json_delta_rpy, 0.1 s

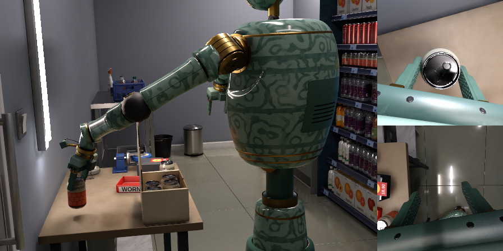R 558 -260 1092, 32 -14 -94, -39 -92 1, 75. L 517 522 925, 31 18 -93, 46 -89 -2, 64. Base. Camera -954 1278 1417, 73 -66 -18, -67 -74 -4

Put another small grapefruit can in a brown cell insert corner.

{"left": {"position": {"x": 13.4, "y": -17.4, "z": 9.5}, "rotation": {"roll": 0.4, "pitch": 0.0, "yaw": -0.6}, "grip": 0.49}}
